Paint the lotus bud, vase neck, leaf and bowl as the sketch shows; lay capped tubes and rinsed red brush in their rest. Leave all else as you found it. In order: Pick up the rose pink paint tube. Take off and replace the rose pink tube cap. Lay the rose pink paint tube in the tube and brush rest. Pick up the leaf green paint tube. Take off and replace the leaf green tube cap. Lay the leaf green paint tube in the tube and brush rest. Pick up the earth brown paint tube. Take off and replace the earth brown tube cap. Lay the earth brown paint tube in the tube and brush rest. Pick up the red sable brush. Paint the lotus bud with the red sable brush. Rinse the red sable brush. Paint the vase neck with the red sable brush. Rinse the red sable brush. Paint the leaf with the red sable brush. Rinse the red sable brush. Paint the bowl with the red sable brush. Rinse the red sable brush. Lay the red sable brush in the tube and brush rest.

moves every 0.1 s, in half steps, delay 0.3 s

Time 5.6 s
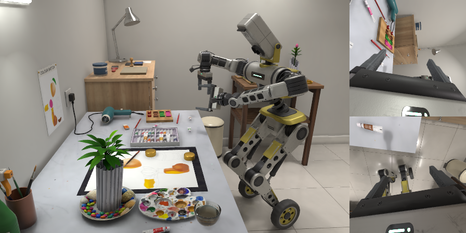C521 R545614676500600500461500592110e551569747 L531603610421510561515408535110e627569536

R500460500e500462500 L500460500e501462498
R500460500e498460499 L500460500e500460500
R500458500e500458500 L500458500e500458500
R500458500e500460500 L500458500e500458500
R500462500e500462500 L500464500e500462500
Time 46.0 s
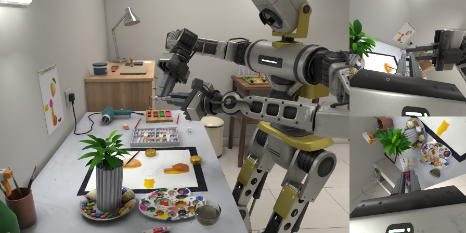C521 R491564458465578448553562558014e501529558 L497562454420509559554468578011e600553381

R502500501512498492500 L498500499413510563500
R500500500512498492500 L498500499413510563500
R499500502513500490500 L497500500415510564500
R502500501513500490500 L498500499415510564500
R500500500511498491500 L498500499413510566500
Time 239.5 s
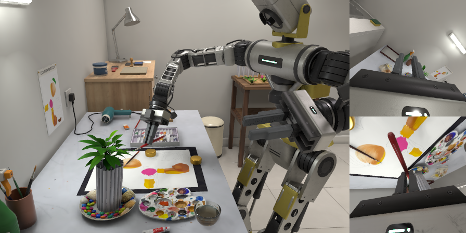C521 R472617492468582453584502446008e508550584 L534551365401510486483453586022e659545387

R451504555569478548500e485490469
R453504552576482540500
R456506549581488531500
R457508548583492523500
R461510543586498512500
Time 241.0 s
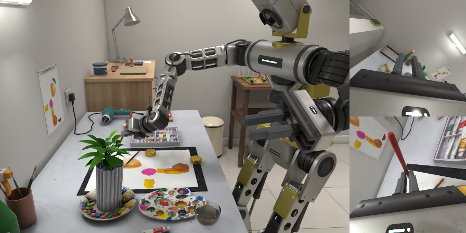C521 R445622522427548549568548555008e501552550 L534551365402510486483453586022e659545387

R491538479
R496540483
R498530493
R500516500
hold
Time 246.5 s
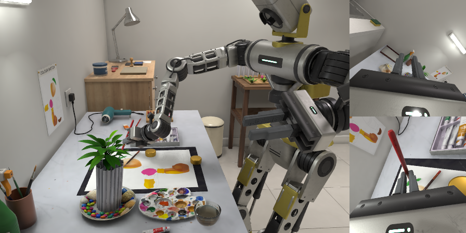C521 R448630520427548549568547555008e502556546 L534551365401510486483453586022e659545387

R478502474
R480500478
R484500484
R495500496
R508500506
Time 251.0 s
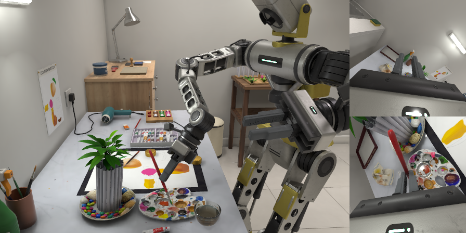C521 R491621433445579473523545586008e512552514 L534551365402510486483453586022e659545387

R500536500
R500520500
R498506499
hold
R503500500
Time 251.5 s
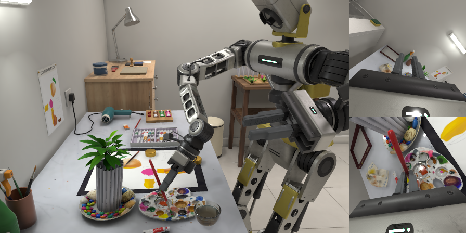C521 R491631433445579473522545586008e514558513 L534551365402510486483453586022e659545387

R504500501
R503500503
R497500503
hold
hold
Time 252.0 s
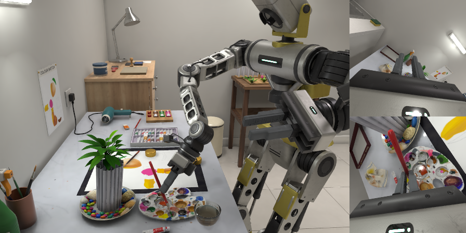C521 R492632433445579472522545586008e514558513 L534551365402510486483453586022e659545387

R501496498
R501476498
R499458502500502500500
R487454518502506501500
R475458539503512503500
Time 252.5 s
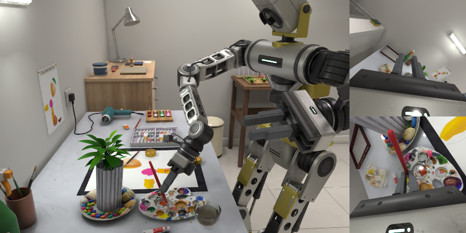C521 R491631433445579473522545586008e513557514 L534551365402510486483453586022e659545387

R454464571506522505500
R436472598511530509500
R430480614512534510500
R431484617512536513500
R431490617512536513500
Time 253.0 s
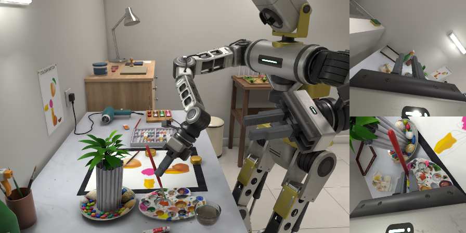C521 R484619445440578482532543584008e507549522 L534551365401510486483453586022e659545387

R432492618511536515500
R434494619511536517500
R434496619513536519500
R434500619513536519500
R436506619512534520500
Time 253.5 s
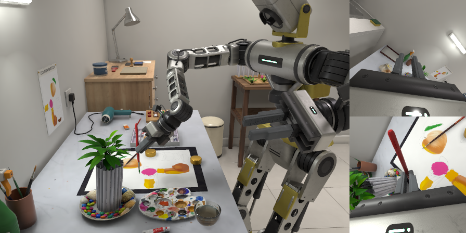C521 R464616478429570513554540574008e502546536 L534551365401510486483453586022e659545387

R442512616512532520500
R447518607512530520500
R461526577510522516500
R478530544505512509500
R491520516502504504500
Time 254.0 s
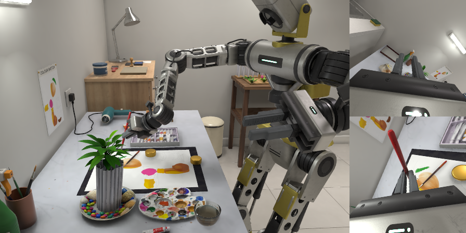C521 R447617510427553544568544559008e501550545 L534551365401510486483453586022e659545387

hold
hold
hold
hold
hold
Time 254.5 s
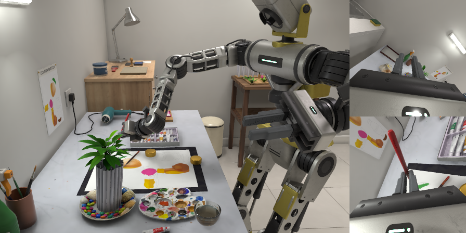C521 R443622519428546552569547555008e502554545 L534551365402510486483453586022e659545387

hold
hold
R501518498
R503536500
R503536500
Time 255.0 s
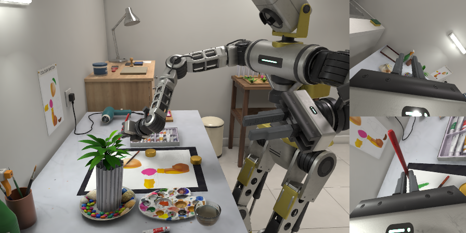C521 R443622519428546552569546555008e502554545 L534551365402510486483453586022e659545387

R502526501
R505512507
R511504515
R514500517
R516500516
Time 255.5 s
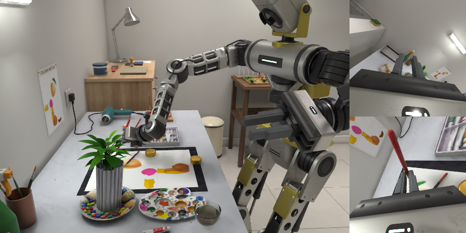C521 R443629519428546552569547555008e503558543 L534551365402510486483453586022e659545387

R515500513
R515500510
R519500508
R524500509
R522500508
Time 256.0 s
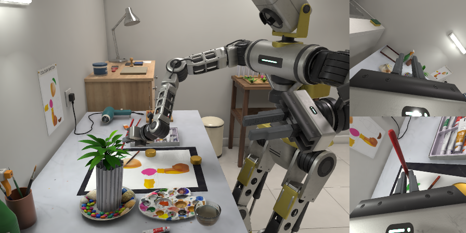C521 R447630523428546552569547555008e502557547 L534551365402510486483453586022e659545387

R512500505
R495500496
R480500486
R467502475
R459502468
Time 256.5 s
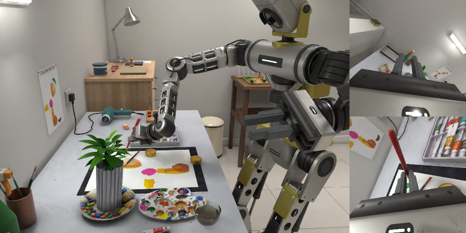C521 R452630525428546552569547555008e502557549 L534551365401510486483453586022e659545387

R465500470
R477500478
R495500493500500500500
R512500507
R526500519
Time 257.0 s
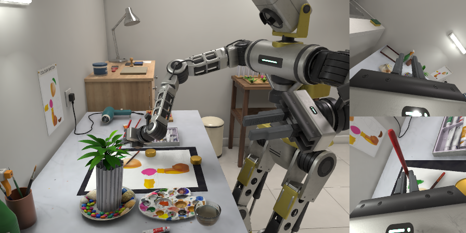C521 R443630518428546552570546555008e504559541 L534551365402510486483453586022e659545387

R535500527
R539500528
R541500526
R533500520
R519500511
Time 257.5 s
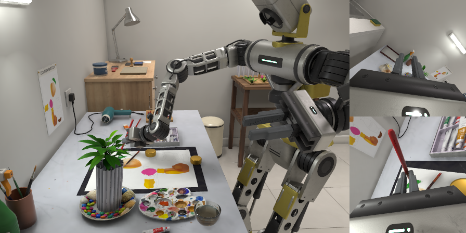C521 R449630522428546552569546555008e502557547 L534551365401510486483453586022e659545387

R503500500
R488500490
R471502478
R461500472
R459500468
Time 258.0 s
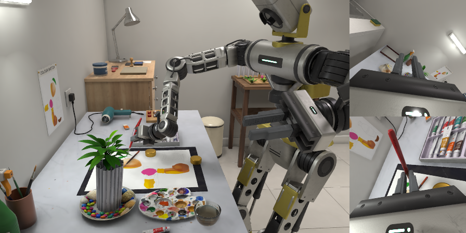C521 R454629525428546552570546555008e502557549 L534551365402510486483453586022e659545387

R462502471
R470500477
R482500485
R495500496
R512500507
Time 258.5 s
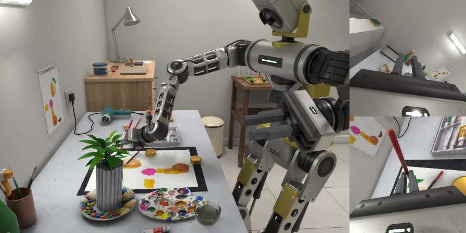C521 R444630517429546553570546555008e504559540 L534551365402510486483453586022e659545387

R524500518
R529500522
R520500514
R506500505
hold
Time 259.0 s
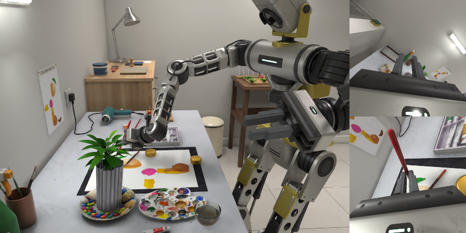C521 R446630518428546552570547555008e503558543 L534551365402510486483453586022e659545387

hold
hold
hold
R517500511
R529500522
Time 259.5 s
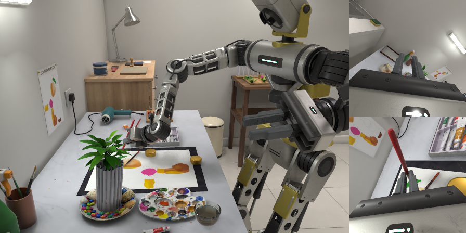C521 R448630520428546552570546555008e503558544 L534551365402510486483453586022e659545387

R526500522
R515500513
R502500501
R489500491
R478500479
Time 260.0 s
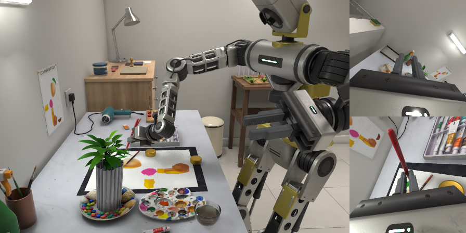C521 R453630524428546552570546555008e502557549 L534551365401510486483453586022e659545387

R470500470
R466502469
R468502470
R474500475
R484500484
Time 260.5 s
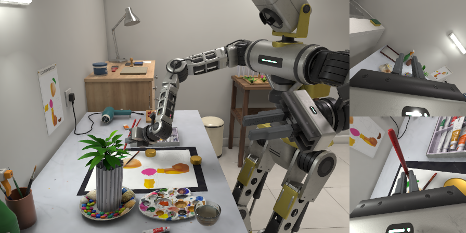C521 R447630519428546552570546555008e503559542 L534551365402510486483453586022e659545387

R498500499
R511500509
R520500517
R526500522
R523500519
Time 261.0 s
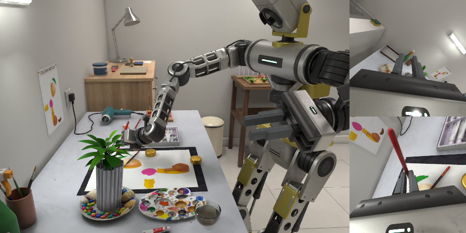C521 R443630515428546552570546555008e504560539 L534551365402510486483453586022e659545387

R514500514
R503500500
R492500488
R482502477
R478500474
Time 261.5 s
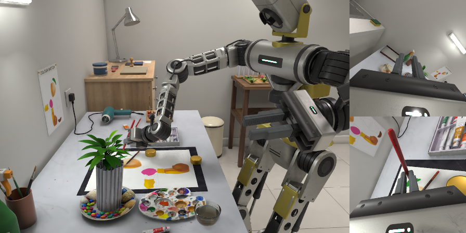C521 R448630519428546552570546555008e503558544 L534551365402510486483453586022e659545387

R480500478
R484500484
R495500496
R508500506
R512500510
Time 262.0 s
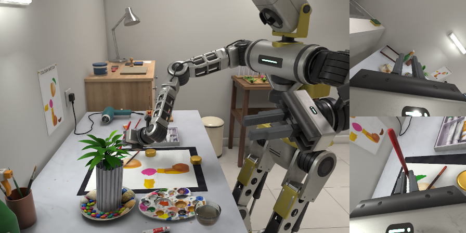C521 R444630514428546552570546555008e505560537 L534551365402510486483453586022e659545387

R511500509
R503500500
R495500493
R493500489
R493500489
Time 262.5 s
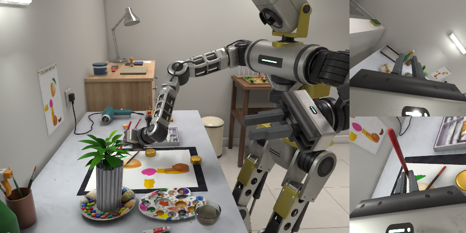C521 R445630515428546552570546555008e504559539 L534551365401510486483453586022e659545387

R495500493
hold
R500496500
R500486500
R500470500
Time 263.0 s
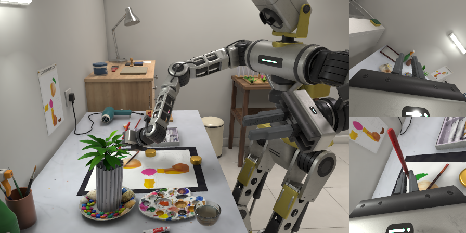C521 R444629513428546552570546555008e505560537 L534551365402510486483453586022e659545387

R500460500
R500472500
hold
hold
R510482485501494493500
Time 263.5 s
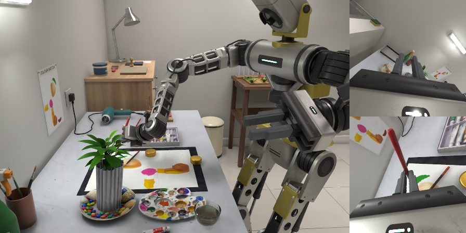C521 R444623513428546552570547555008e503555539 L534551365401510486483453586022e659545387

R525466464503484484500
R547466432503468471500
R567474402505452460500
R578480388505444457500
R583486382504438459500
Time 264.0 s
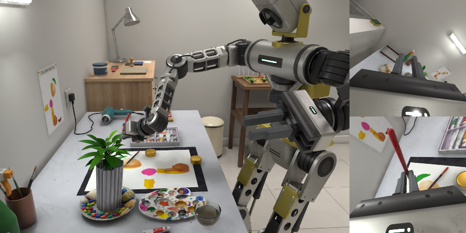C521 R448618507428552546568540562008e502549541 L534551365401510486483453586022e659545387

R585490381504432461500
R586492382503428466500e502476478
R586492382498426472500e506480474
R588492380497424476500
R592492381493422481500
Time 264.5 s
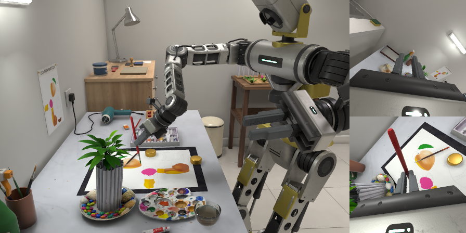C521 R470613476437577508531515594008e502540536 L534551365402510486483453586022e659545387

R591490383489420485500
R591490383484420491500
R591490383480420496500
R590492387477422502500
R582492396475428505500
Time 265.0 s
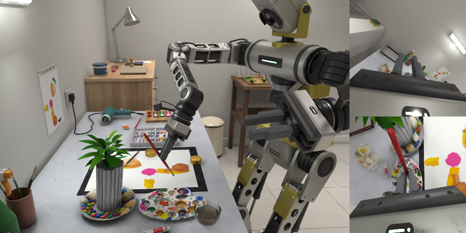C521 R495611443463586465462521590008e504540528 L534551365402510486483453586022e659545387

R562502424478446505500
R538508451483466504500
R518508479490484502500
R504504495
hold
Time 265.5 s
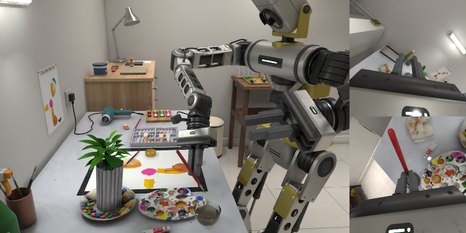C521 R518610415495574433416533543008e508546519 L534551365402510486483453586022e659545387

hold
hold
hold
hold
R499502502
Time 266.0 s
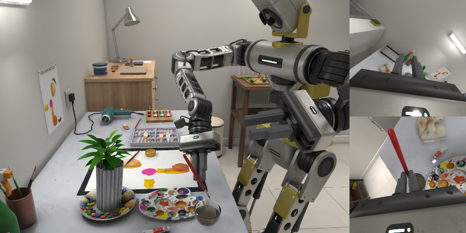C521 R518610415496573432415534541008e508547519 L534551365402510486483453586022e659545387

hold
hold
hold
R500520500
R502540501
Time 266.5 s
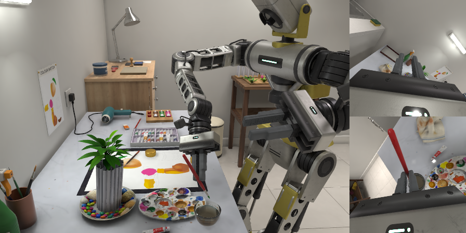C521 R518610415496573432415534541008e508547520 L534551365402510486483453586022e659545387

R502550501
R500550500
R500540500
R500528500
R500522500
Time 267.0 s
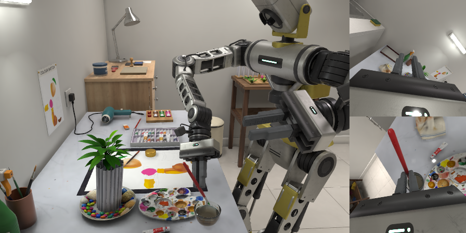C521 R518621415496573432415534541008e510553519 L534551365402510486483453586022e659545387

R498520499
R491512498
R485504493
R502500488
R519498490
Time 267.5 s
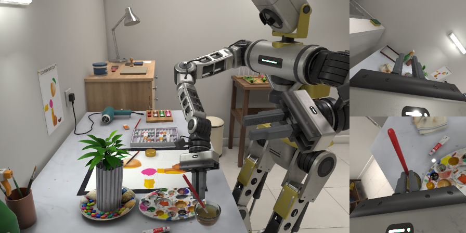C521 R518627415496573432415534541008e511557518 L534551365402510486483453586022e659545387

R523498507
R515500523
R492500525
R477500515
R477500493
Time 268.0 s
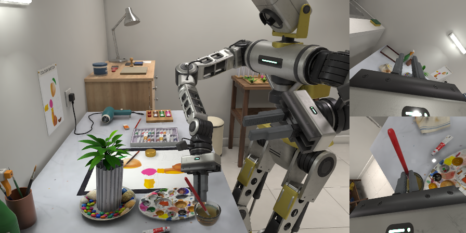C521 R520627416496573432415533541008e511558518 L534551365401510486483453586022e659545387

R487500476
R508500475
R522500487e509496484
R523500507e499498502
R515498523
